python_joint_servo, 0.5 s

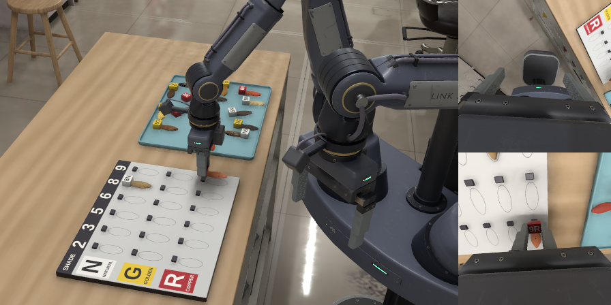R joints -16 14 -46 122 -12 39 27, 326 -360 894, 0 0 -100, -73 -68 0, 23. L joints -32 19 -5 78 -16 92 28, 432 109 1153, 0 0 -100, 0 -100 0, 110. Torso joints 493. Camera 952 540 1748, -49 -63 -59, -80 59 3
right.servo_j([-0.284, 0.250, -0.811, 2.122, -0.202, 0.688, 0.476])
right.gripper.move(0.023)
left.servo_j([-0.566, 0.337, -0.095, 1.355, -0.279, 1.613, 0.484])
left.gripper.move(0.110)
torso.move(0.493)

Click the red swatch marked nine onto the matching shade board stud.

right.servo_j([-0.234, 0.302, -0.787, 2.132, -0.161, 0.627, 0.436])
right.gripper.move(0.000)
